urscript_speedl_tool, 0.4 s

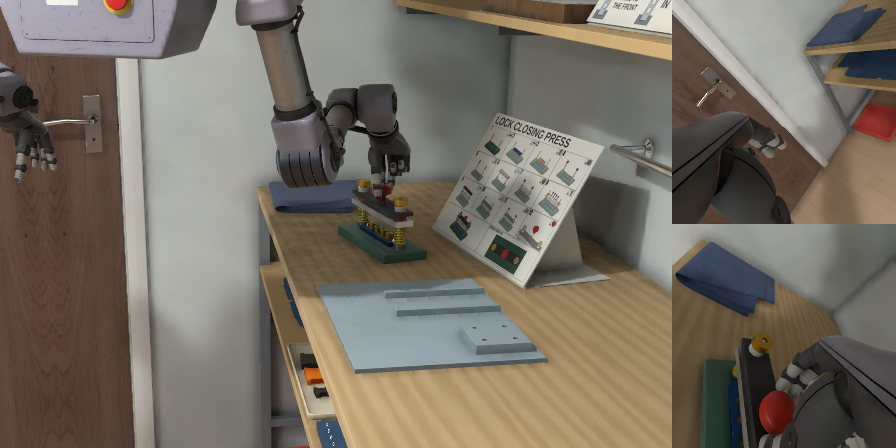R 103 463 1936, 1 100 -1, 28 1 96, 46, tips 15 16 124, 23 77 125, 5 77 125, -11 40 66, -27 38 59. L -606 415 1860, 0 100 0, -21 0 -98, 96, tips 15 12 123, 26 -105 124, 5 -106 125, -16 -106 122, -40 -102 103. Base. Camera 589, 0 27 96, 100 -1 0

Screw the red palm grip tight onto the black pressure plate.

speedl(in_tool([-0.004, -0.002, 0.003, -0.02, 0.00, -2.06]), a=5) # right
rq_move(132) # right
set_thumb([0.000, 0.000, 0.000]) # right
set_index([0.000, 0.000, 0.000]) # right
set_middle([0.000, 0.000, 0.000]) # right
set_ring([0.000, 0.000, 0.000]) # right
set_little([0.000, 0.000, 0.000]) # right
speedl(in_tool([0.000, 0.000, 0.000, 0.00, 0.00, 0.00]), a=5) # left
rq_move(0) # left
set_thumb([0.000, 0.000, 0.000]) # left
set_index([0.000, 0.000, 0.000]) # left
set_middle([0.000, 0.000, 0.000]) # left
set_ring([0.000, 0.000, 0.000]) # left
set_little([0.000, 0.000, 0.000]) # left
set_base([0.000, 0.000, 0.000])
